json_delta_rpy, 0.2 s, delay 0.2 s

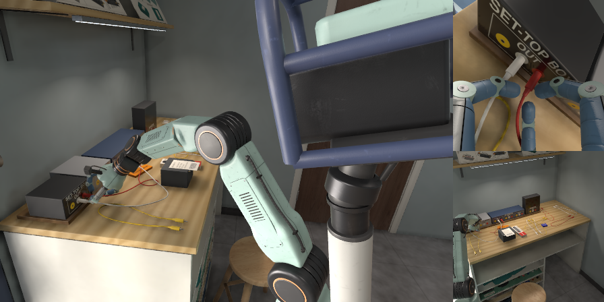R 640 -248 45, 68 2 -73, 19 -97 15, 21, tips 0 -20 132, 15 8 132, -16 9 132. Base. Camera 157 496 569, 5 -92 -39, -99 -9 7

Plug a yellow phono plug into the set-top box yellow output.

{"arm": {"position": {"x": -19.2, "y": -0.2, "z": 7.4}, "rotation": {"roll": -0.6, "pitch": 0.4, "yaw": 11.1}, "grip": 0.23, "thumb": {"thumb_x": 0.0, "thumb_y": 2.8, "thumb_z": -0.3}}}
